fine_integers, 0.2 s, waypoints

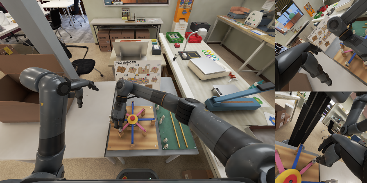R 386 93 179, -21 3 -98, -94 27 21, 21, tips 16 28 124, 25 64 124, 6 67 125, -13 42 62. L 459 254 342, -1 0 -100, -94 34 1, 96, tips 17 13 122, 29 -106 123, 6 -107 125, -18 -107 121. Base. Head 0 49. Camera 128 1 756, 66 0 -75, 0 -100 0
38586,9297,17881,17960,-23764,-2239,2148,1620,2769,12352,2509,6432,12425,560,6703,12487,-1337,4200,6154,45914,25428,34201,18062,-25625,-163,9600,1685,1265,12196,2906,-10598,12349,560,-10690,12459,-1799,-10702,12099,0,0,0,-15,8484

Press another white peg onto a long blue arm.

41581,6293,18881,15487,-25618,-2486,2050,1625,2811,12360,2482,6456,12420,560,6590,12461,-1336,4032,6601,45911,25322,34195,18094,-25678,-185,9600,1684,1262,12196,2906,-10596,12349,560,-10688,12460,-1799,-10703,12099,2,-1,-7,-15,8395
